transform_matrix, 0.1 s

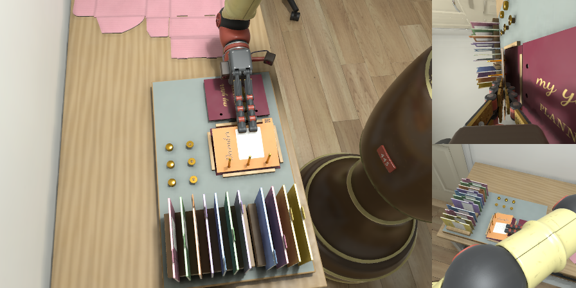R 470 -183 819, 18 95 -24, -4 -23 -97, 3. Base. Camera 670 167 1555, -14 -40 -91, -95 30 1
matrix: 0.982 -0.045 0.184 0.470 -0.189 -0.231 0.954 -0.183 0.000 -0.972 -0.235 0.819; gripper: 0.003
base: 0.000 0.000 0.000

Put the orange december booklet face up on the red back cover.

matrix: 0.982 -0.046 0.184 0.470 -0.190 -0.235 0.953 -0.183 -0.001 -0.971 -0.239 0.818; gripper: 0.018
